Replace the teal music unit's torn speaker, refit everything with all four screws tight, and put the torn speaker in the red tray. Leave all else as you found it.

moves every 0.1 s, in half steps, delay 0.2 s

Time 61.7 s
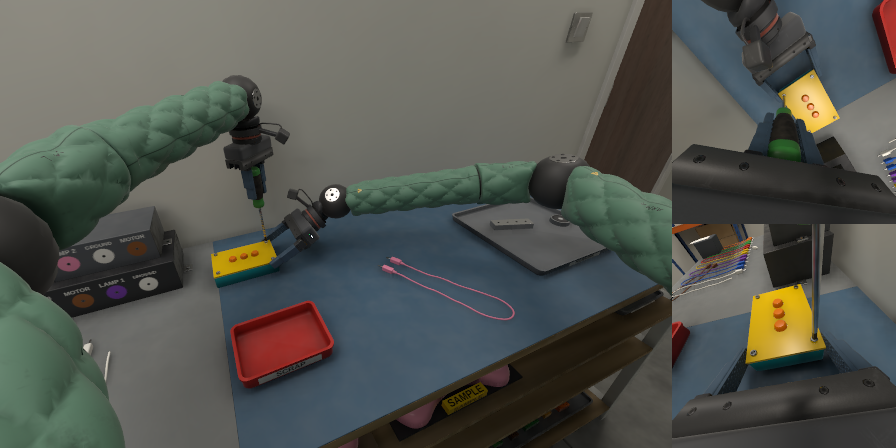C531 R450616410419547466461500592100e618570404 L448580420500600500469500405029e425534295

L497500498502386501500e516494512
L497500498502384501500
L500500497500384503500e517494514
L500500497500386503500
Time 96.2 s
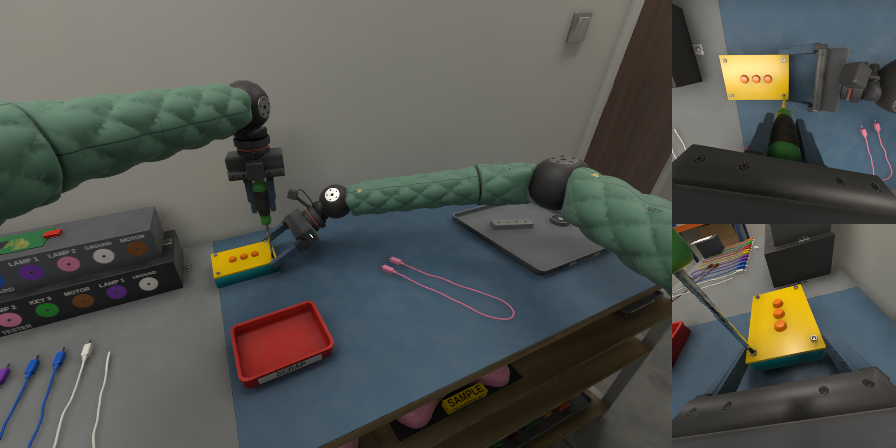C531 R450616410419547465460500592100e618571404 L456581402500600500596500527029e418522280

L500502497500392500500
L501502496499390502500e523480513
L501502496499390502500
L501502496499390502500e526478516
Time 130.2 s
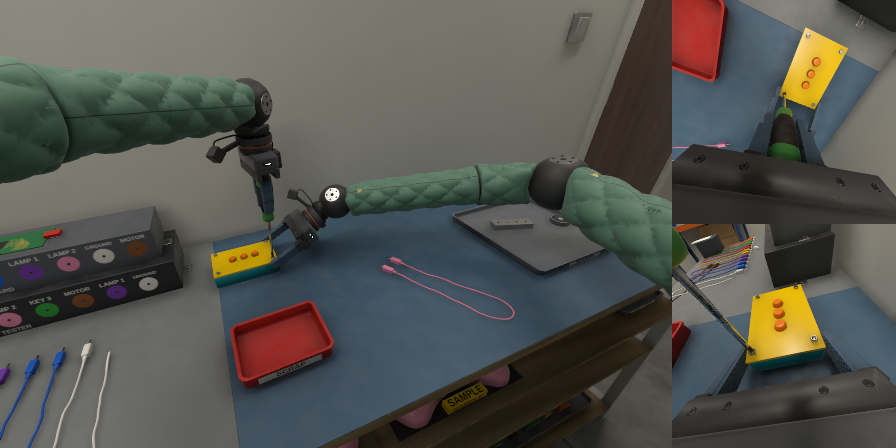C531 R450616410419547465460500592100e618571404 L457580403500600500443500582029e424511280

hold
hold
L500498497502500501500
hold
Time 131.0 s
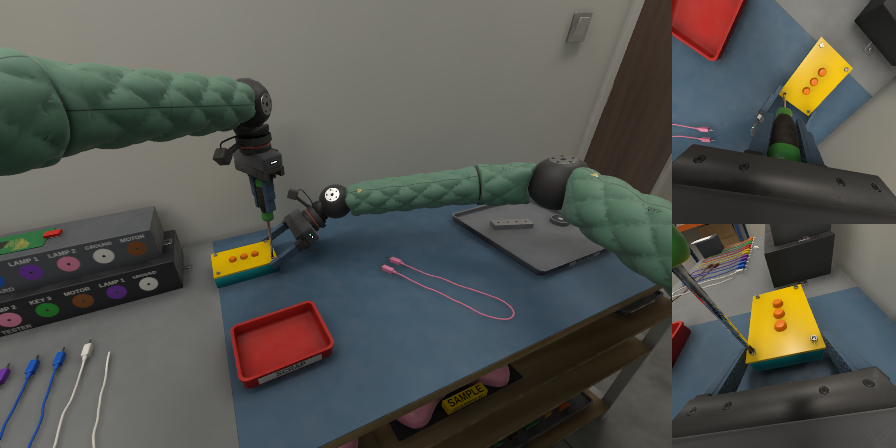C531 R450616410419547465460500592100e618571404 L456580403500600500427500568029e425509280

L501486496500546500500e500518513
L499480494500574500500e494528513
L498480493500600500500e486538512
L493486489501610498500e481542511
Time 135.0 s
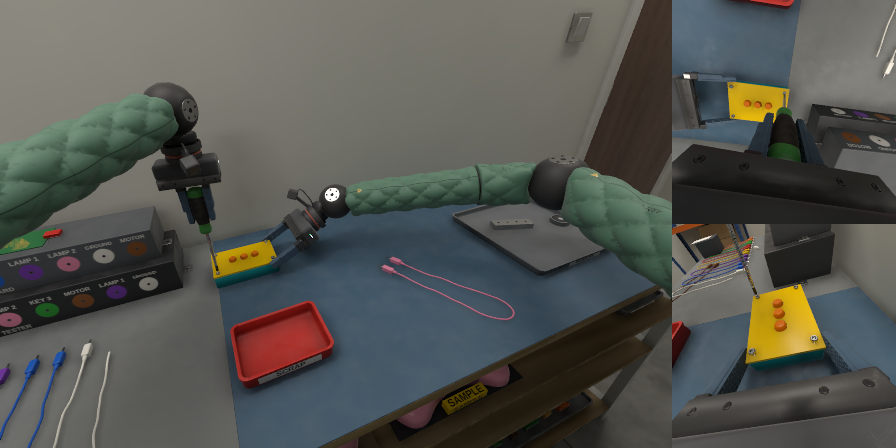C531 R450616410419547465460500592100e618571404 L426580390500600500405500470029e402542267

L501506498
L501504498502492501500
L498502496502456501500
L495500496502418501500e505498509
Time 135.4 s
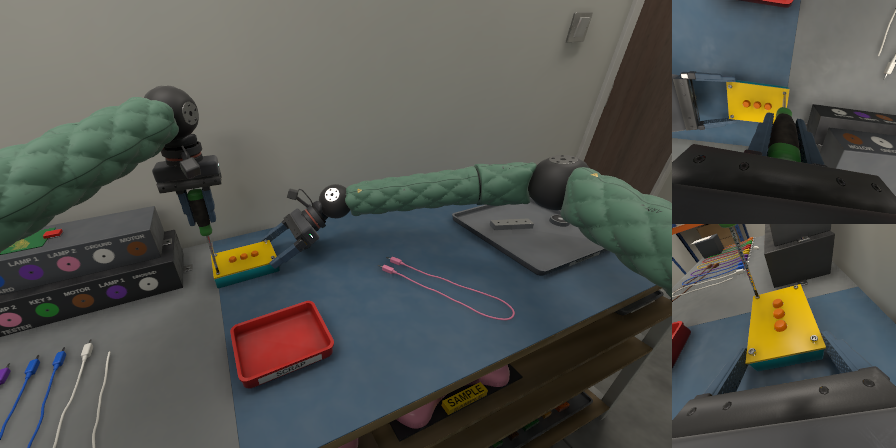C531 R450616410419547465460500592100e618571404 L426581391500600500405500469029e402543267

L495500496500398500500
L497500495499392502500e507496511
L498500493500392503500e505496507
L498500493500392503500e507492508
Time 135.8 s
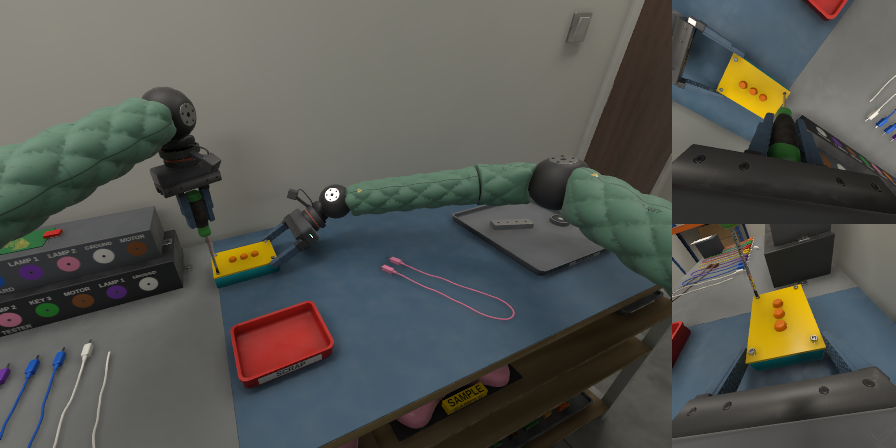C531 R450616410419547465460500592100e618571404 L425581390501600500437500423029e402542266

L498500493500390500500
L499500494499394502500e508492509
L502500494499394502500
L502500494499394502500e508492512
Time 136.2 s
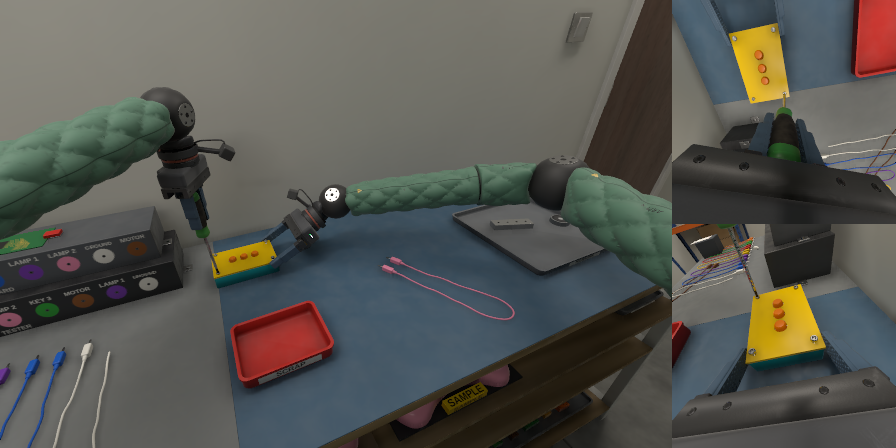C531 R450616410419547465460500592100e618571404 L425581389501600500510500401029e402539265

L502500494500392500500
L502500494500400500500e507494511
L504500495499436502500
L502500497500474503500
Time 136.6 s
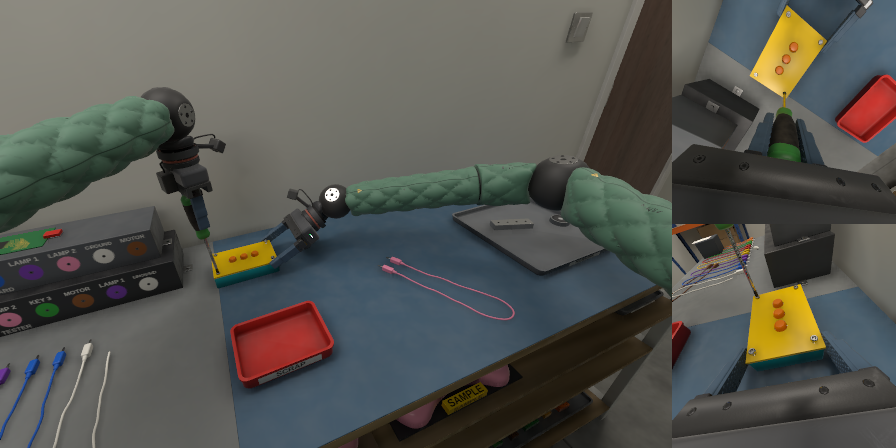C531 R450616410419547465460500592100e618571404 L425581388501600500576499435029e402536264

hold
L500500497500500500500
L500500497500494500500
L502500497500458500500
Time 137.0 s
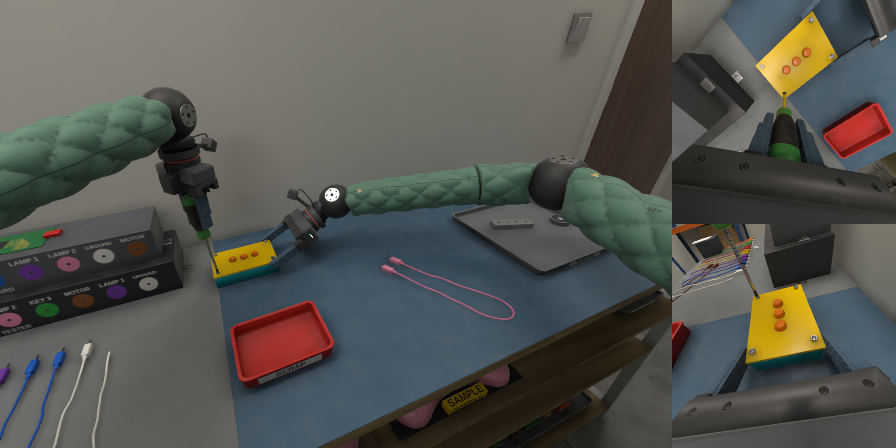C531 R450616410419547465460500592100e618571404 L426581388500600500588500452029e403534263

L502500497500420500500e509496515
L505500497500398500500
L505500497499392502500e512488514
L506500499499392502500
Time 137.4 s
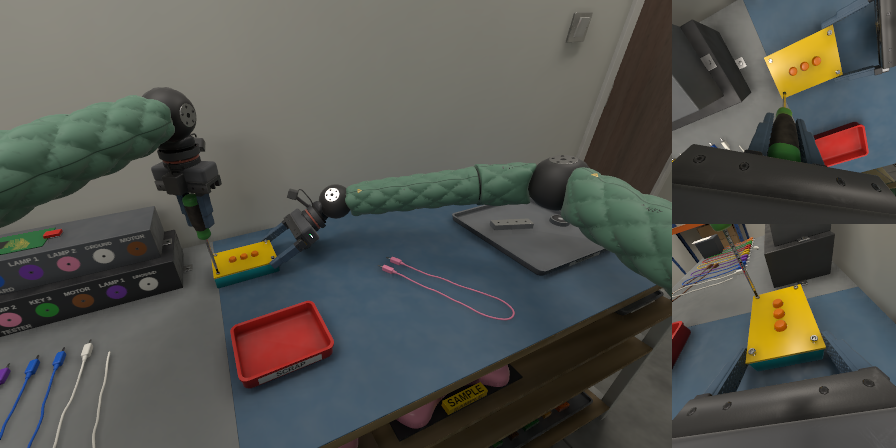C531 R450616410419547465460500592100e618571404 L426581388501600500599499488029e403533263

L504500501500392500500e513488516
L504500501500394500500
L504500501500392500500e515488517
L503500502499392502500
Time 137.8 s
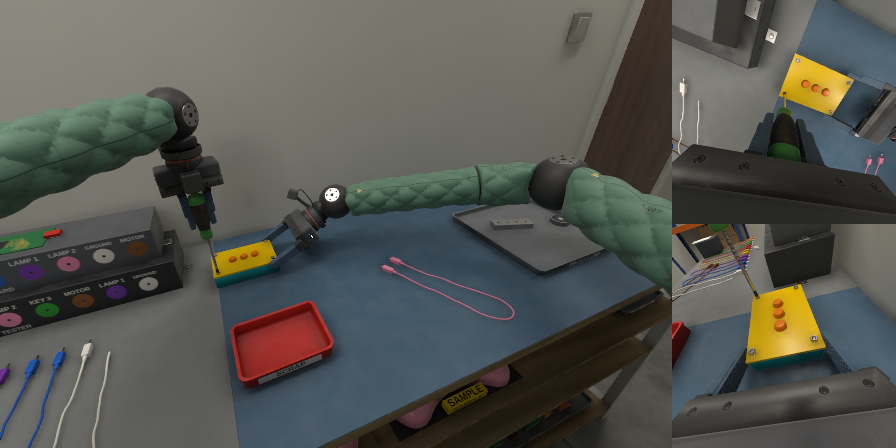C531 R450616410419547465460500592100e618571404 L427581388501600500580499560029e404529263

L503500502499392502500e516486518
L502500501500390500500
L500500500502394501500e515486517
L499500502500392500500
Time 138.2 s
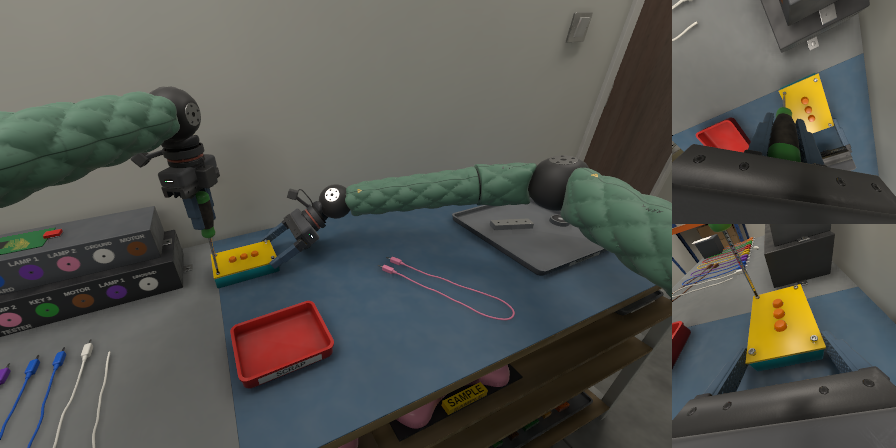C531 R450616410419547465460500592100e618571404 L427581389500600500515500599029e406525263

L499500502499400502500e518486522
L500500500499434502500
L501500498
hold
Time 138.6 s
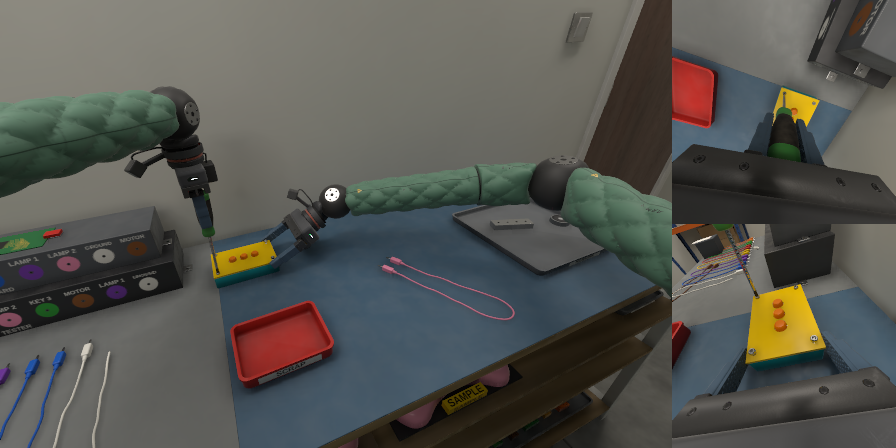C531 R450616410419547465460500592100e618571404 L427581390501600500445500584029e408520263

hold
L501494496500540500500
L502490494500580500500e498524516
L503488492500606500500e496528515
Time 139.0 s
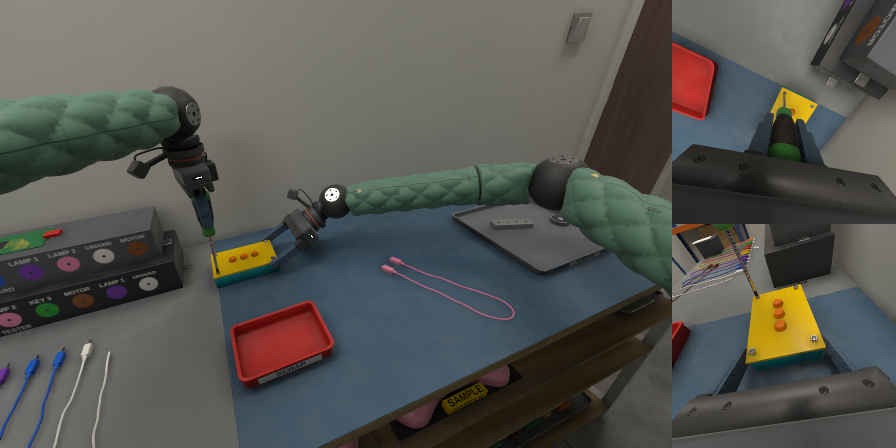C531 R450616410419547465460500592100e618571404 L427581390500600500443500582029e409519264

L503490492500610500500e495530516
L501496493500614500500e493536515
L499498492500616500500
L498498493500616500500e493536515
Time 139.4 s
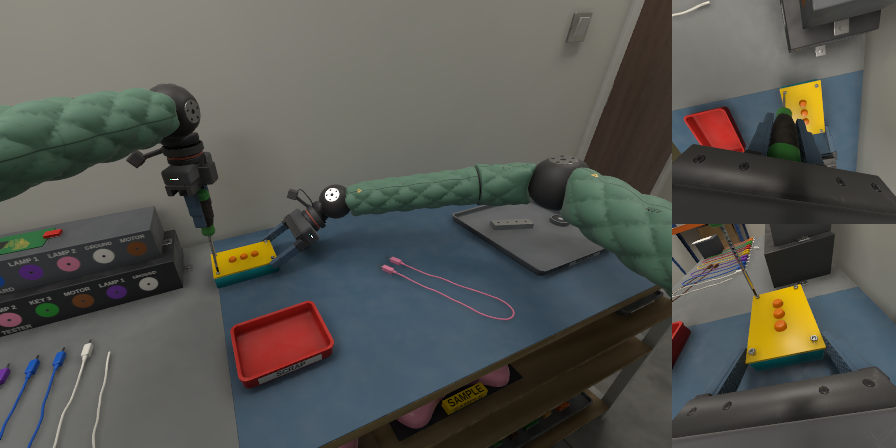C531 R450616410419547465460500592100e618571404 L428580389500600500514500599029e407522263

L497494495500614500500
L497496495500616500500e498528516
L497498495500618500500
L497496498500618500500e499530517
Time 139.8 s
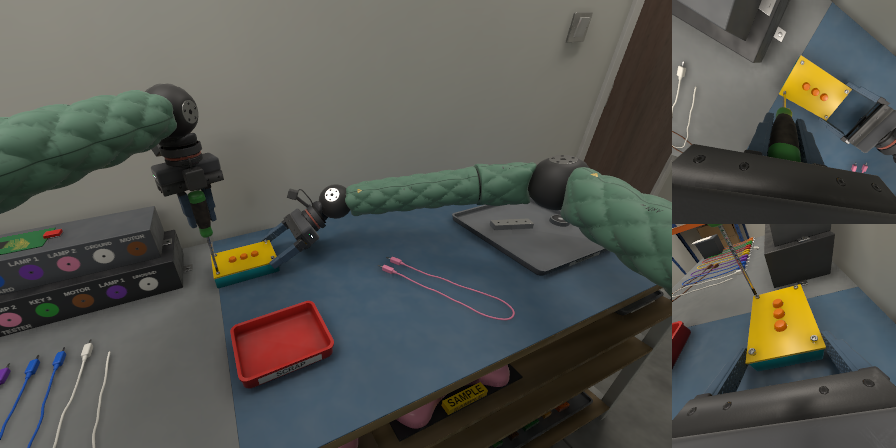C531 R450616410419547465460500592100e618571404 L427580388500600500583500556029e405528263

L496498499500618500500
L496496499500616500500e501528518
L496498499500616500500
L496496502502616501500e502524520
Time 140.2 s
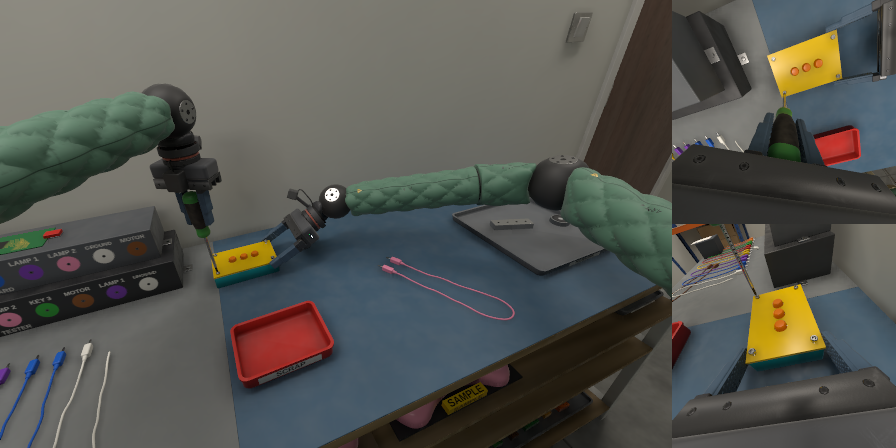C531 R450616410419547465460500592100e618571404 L426580388500600499597500475029e403532263

L498496503500616500500
L499496502500614500500e504524521
L500498503500614500500
L500496503502618501500e505522519
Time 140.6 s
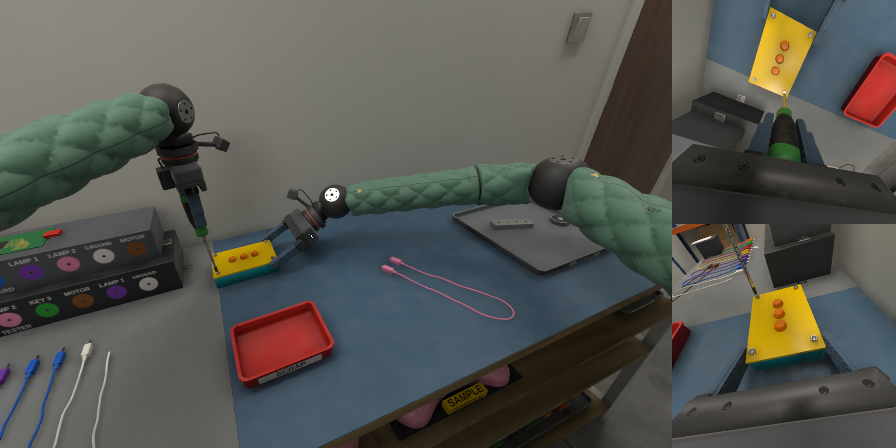C531 R450616410419547465460500592100e618571404 L425580388500600499547499412029e402536264

L502498504500618500500
L502496504500618500500e507520523
L505498504500616500500
L506502502500618500500e507518521
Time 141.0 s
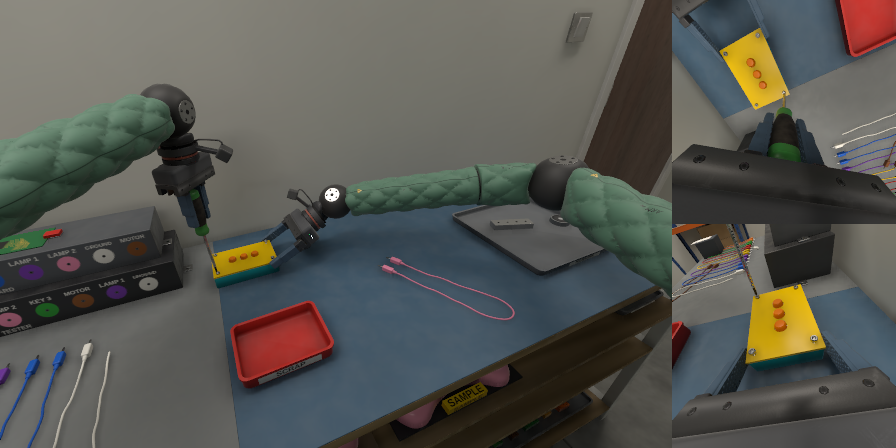C531 R450616410419547465460500592100e618571404 L425580390500600500466500406029e402540265

L506508499500600500500
L501504498500524500500
L498504496500440500500e506506512
L497500495500394500500
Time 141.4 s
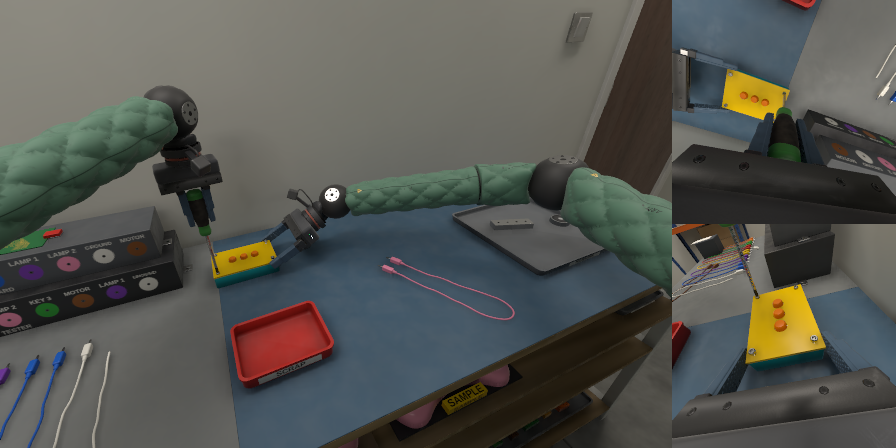C531 R450616410419547465460500592100e618571404 L426581390500600500412500453029e402542266

L498500493500386500500e505496509
L498500493499384502500
L501500493499384502500e507494508
L501500493500382500500e507492508
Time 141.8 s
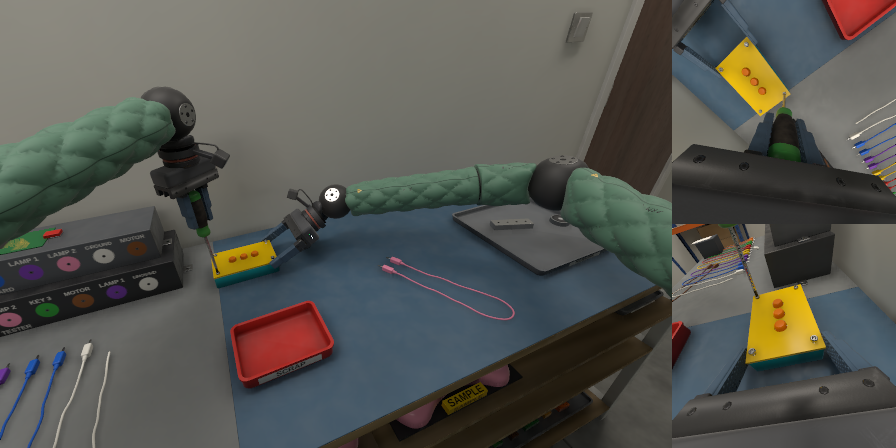C531 R450616410419547465460500592100e618571404 L425581390500600500463501407029e402541265

L501500493500382500500
L502500494500382500500e508490512
L505500494499384502500
L505500494499386502500e510488510
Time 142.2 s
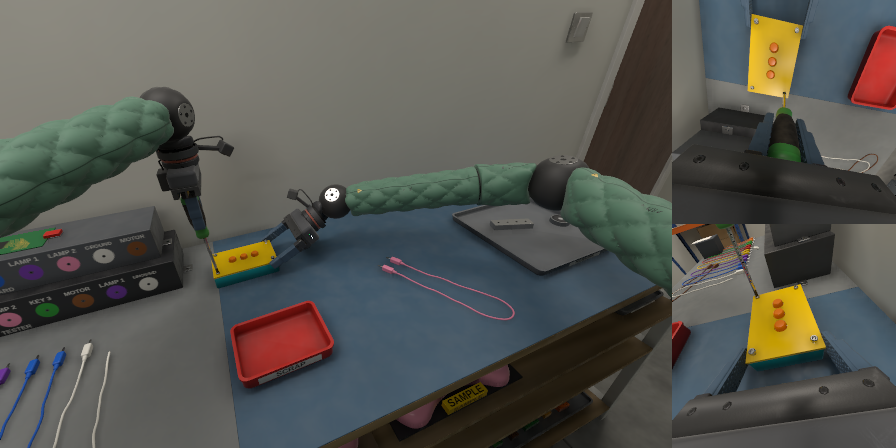C531 R450616410419547465460500592100e618571404 L425581389500600500545500411029e402538264

L504500495500386500500e508492512
L504500495500386500500
L505500497500384500500e510492516
L504500498500386500500
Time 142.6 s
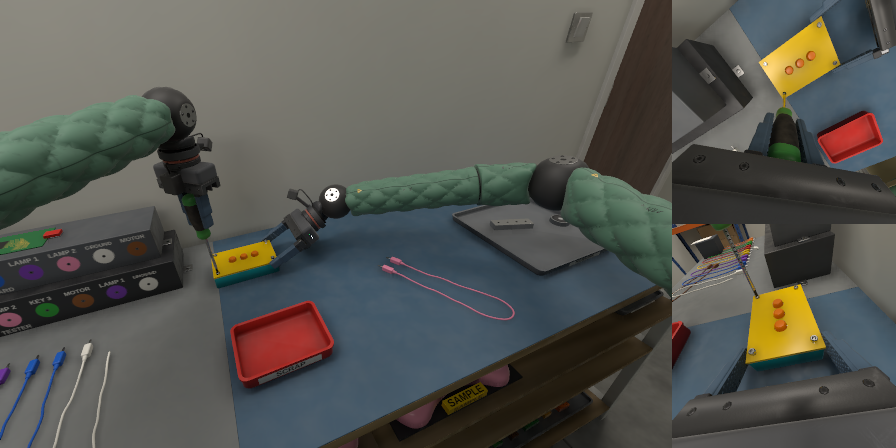C531 R450616410419547465460500592100e618571404 L426581388500600500596500473029e403534263

L506500499500386500500e513488518
L504500501500386500500
L504500501500386500500e515484517
L503500502500386500500
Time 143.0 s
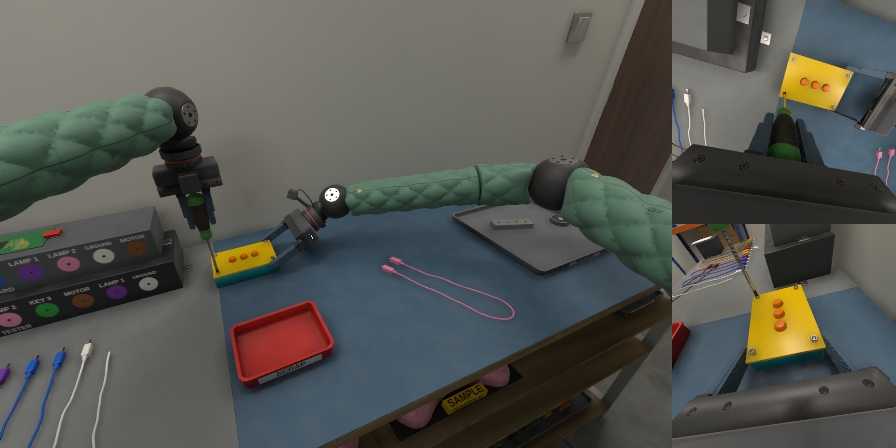C531 R450616410419547465460500592100e618571404 L427581388500600500585500552029e404531263

L503500502499386502500e518484519
L503500502500386500500
L502500501500384500500e516484518
L499500502500386500500
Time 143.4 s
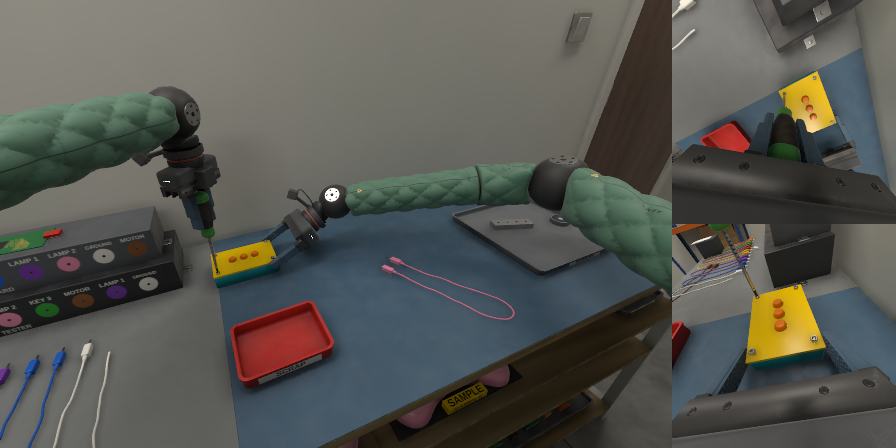C531 R450616410419547465460500592100e618571404 L427581389500600500519500598029e406526263

L499500502500394500500e517486521
L500500500499432502500
L501500498499472502500
hold
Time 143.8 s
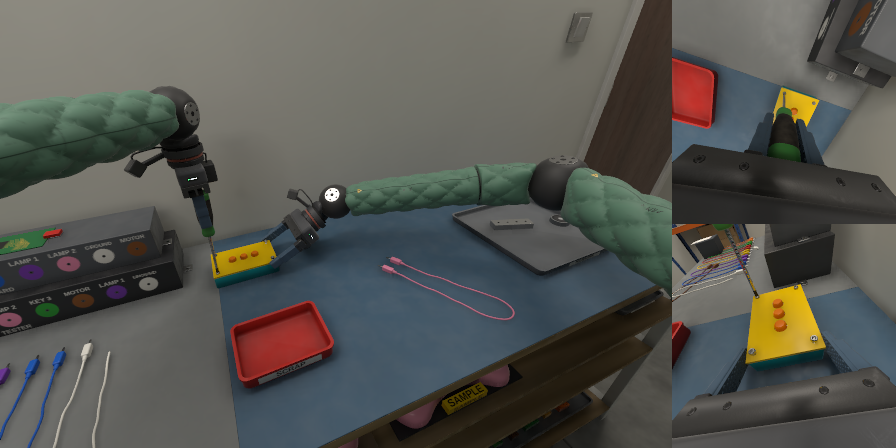C531 R450616410419547465460500592100e618571404 L427581390501600500445500584029e408521263

hold
L501494496500540500500
L502490494500580500500e498526516
L503490492500604500500e496528515
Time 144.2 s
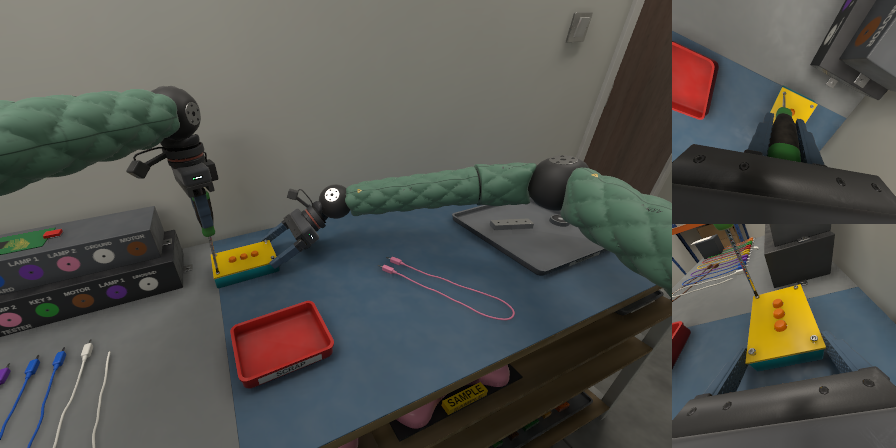C531 R450616410419547465460500592100e618571404 L427581390500600500442500582029e409520264

L503490492499612502500e496530517
L501494493500618500500e493536515
L499496492500616500500
L496496492500614500500e493534512
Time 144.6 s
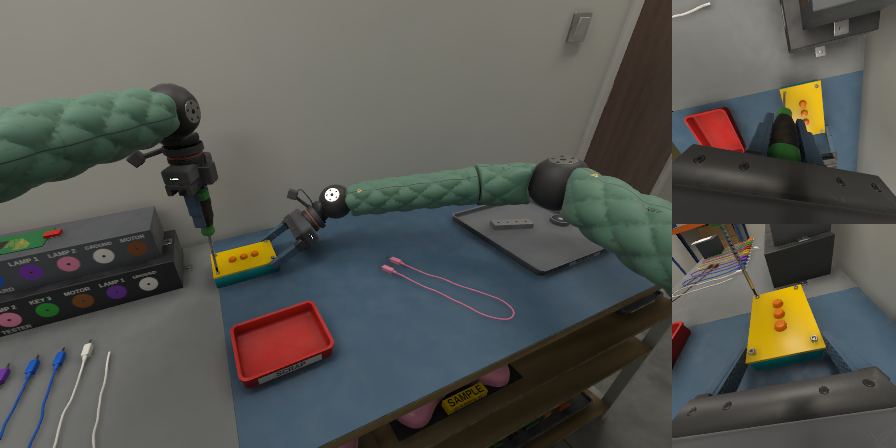C531 R450616410419547465460500592100e618571404 L428580389500600500515500599029e407523263

L498498493500614500500e496530515
L498496496500618500500
L497496498500620500500e498532516
L494496498500618500500
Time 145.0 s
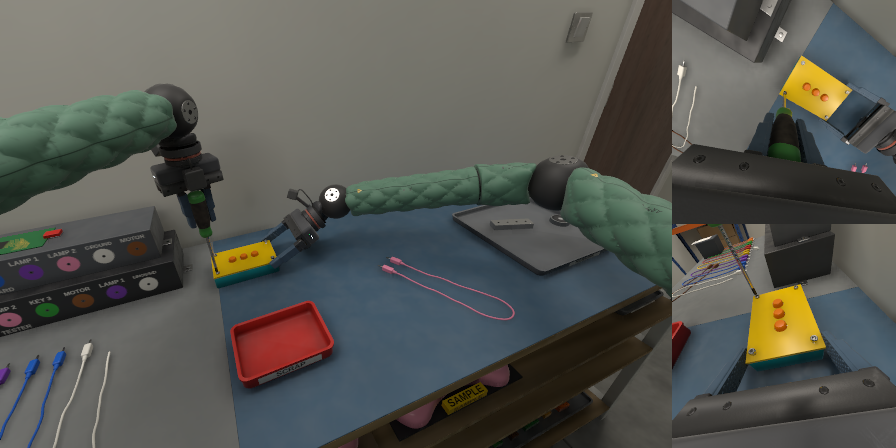C531 R450616410419547465460500592100e618571404 L427580388500600500582500557029e404528263

L494496498500618500500e499528517
L497498498500616500500
L497498500500616500500e502526520
L496498502500614500500
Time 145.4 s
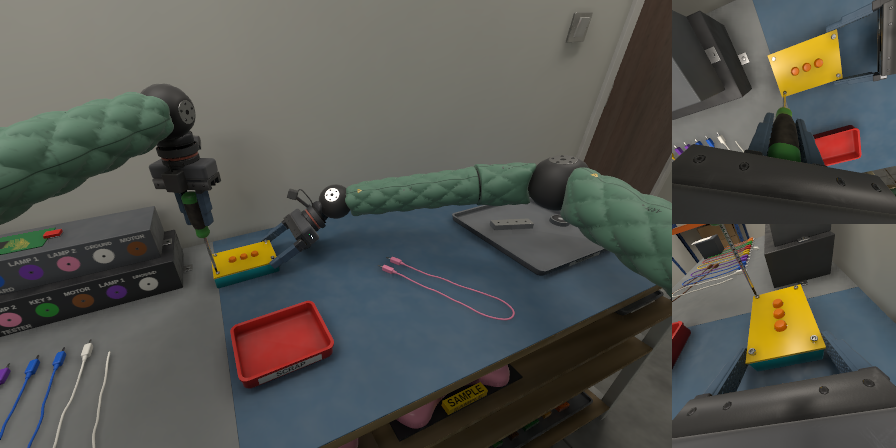C531 R450616410419547465460500592100e618571404 L426580388500600500599500486029e403533263

L498496503500616500500e505522522
L499498502500618500500
L500496503502616501500e505520522
L500496503502618501500
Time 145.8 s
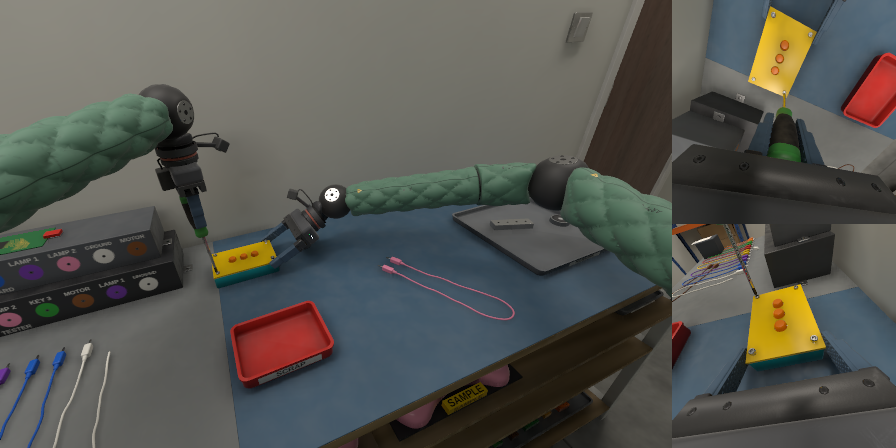C531 R450616410419547465460500592100e618571404 L425580388500600499547499412029e402537264

L502496504500616500500e507522523
L502498504500614500500
L505498504500616500500e507522523
L506502502500616500500
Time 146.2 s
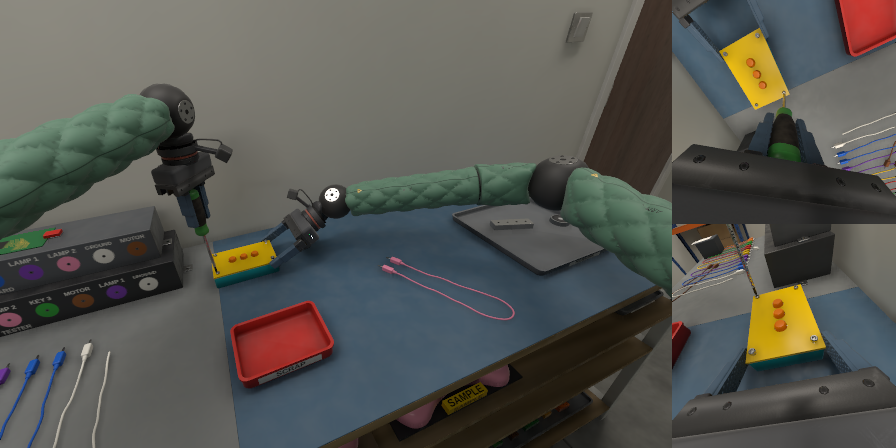C531 R450616410419547465460500592100e618571404 L425580389500600500466500406029e402540265

L507506501500602500500e505522519
L501508498500524500500
L498500496500440500500e505502509
L497500495500394500500
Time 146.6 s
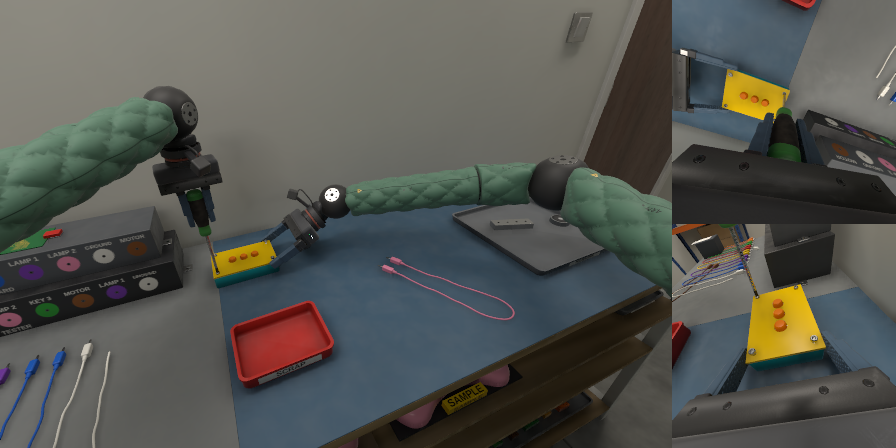C531 R450616410419547465460500592100e618571404 L426581390500600500412500453029e402543267

L497500495499384502500e507496508
L498500493499384502500
L499500492499384502500e507492508
L501500493499384502500
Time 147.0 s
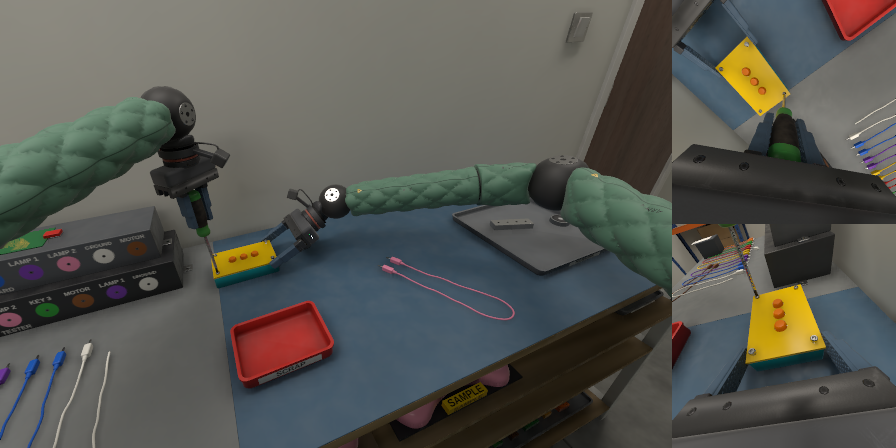C531 R450616410419547465460500592100e618571404 L425581390500600500464500407029e402542266

L501500493500384500500e507490508
L503500492499386502500
L503500492499386502500e508490509
L504500495499386502500e510490513
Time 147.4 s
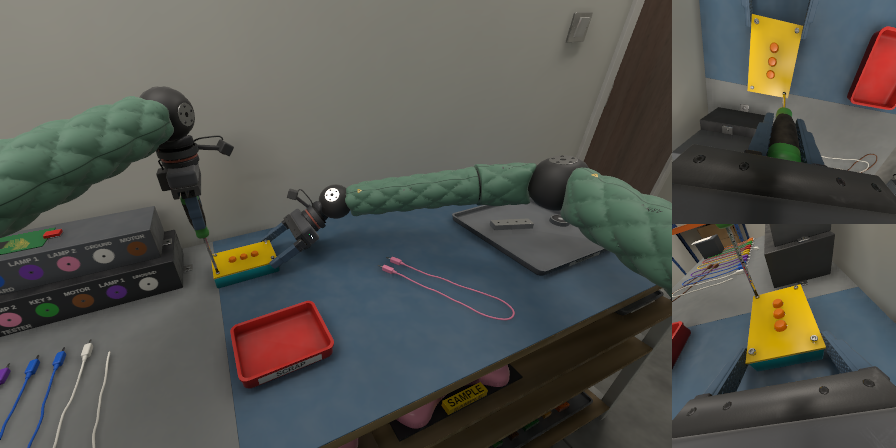C531 R450616410419547465460500592100e618571404 L425581389501600500545500411029e402538264

L504500495500384500500
L505500497500386500500e510492513
L505500497500384500500
L506500499499384502500e513488516
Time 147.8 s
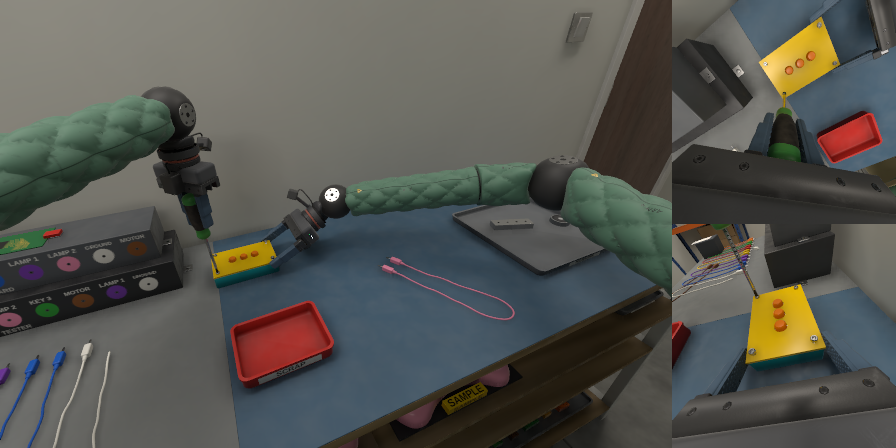C531 R450616410419547465460500592100e618571404 L426581388500600500593500463029e402535263

L506500499497384500500
L504500501500384500500e513486518
L503500500500386500500
L503500500500386500500e515484517
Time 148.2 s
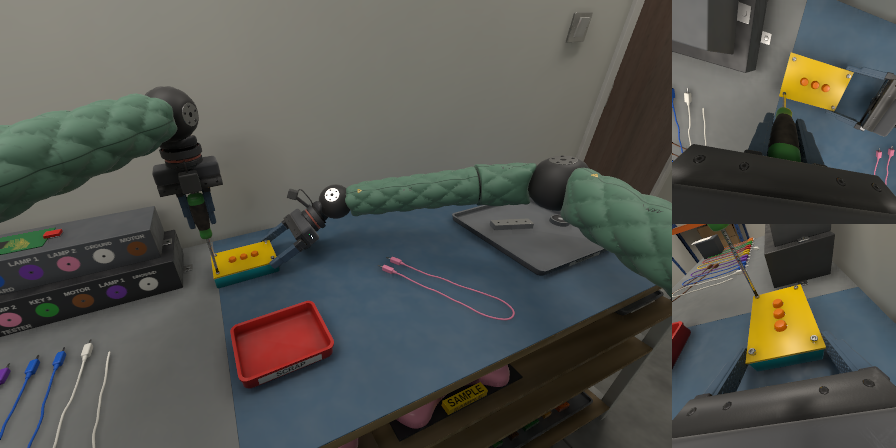C531 R450616410419547465460500592100e618571404 L427581388500600500585500553029e404531263

L503500502499386502500
L503500502499386502500e518486522
L500500503499384502500
L499500502500386500500e516486518
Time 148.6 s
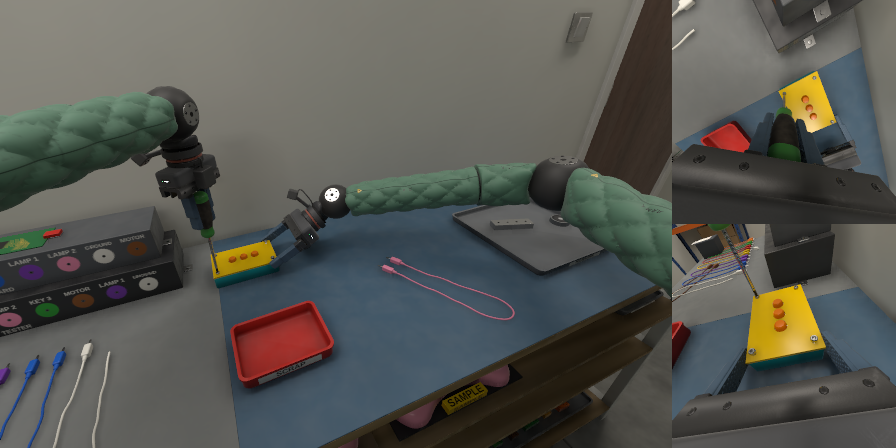C531 R450616410419547465460500592100e618571404 L427581389500600500520500598029e405526263

L499500502500392500500
L500500500499432502500
L501500498499472502500
hold
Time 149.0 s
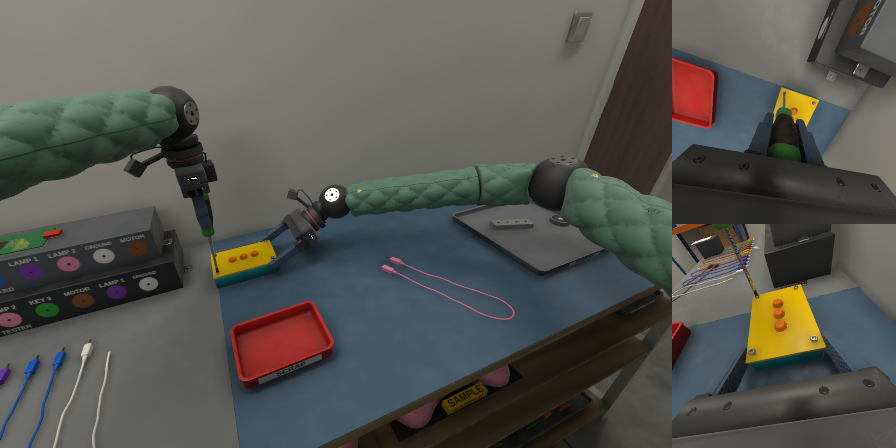C531 R450616410419547465460500592100e618571404 L427581390501600501445500584029e408522263

hold
L501494496500540500500e502514517
L502490494499580502500
L503488492499606502500e496528517
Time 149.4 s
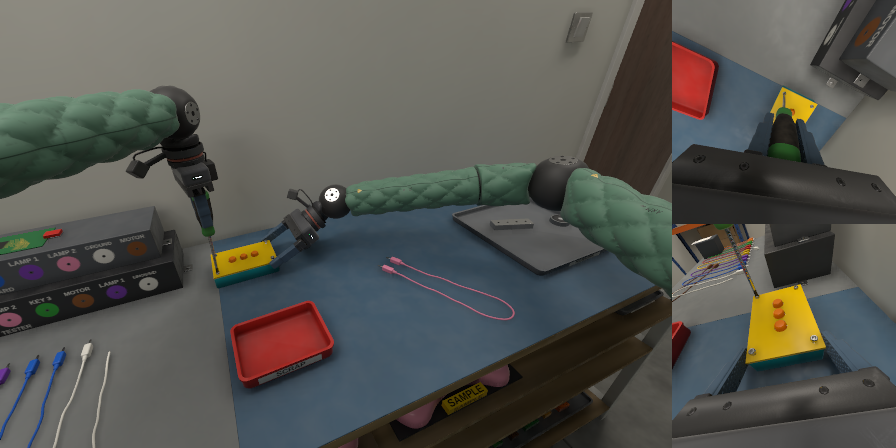C531 R450616410419547465460500592100e618571404 L427581390501600500442500582029e408521263

L503492492500612500500e496530515
L501494493501616498500e493534515
L499496492500614500500
L498496493500618500500e495534516
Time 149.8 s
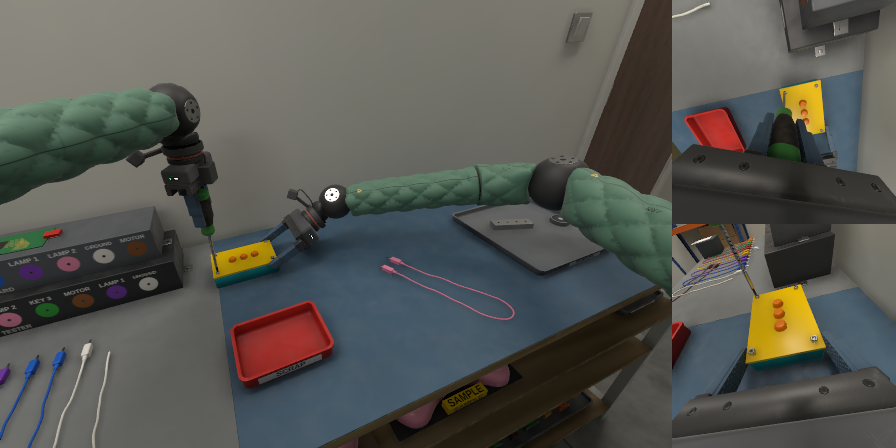C531 R450616410419547465460500592100e618571404 L427580389500600500514500599029e407524263

L499498494500618500500
L497496495500616500500e498528516
L497498495500614500500
L496496499500616500500e501528518
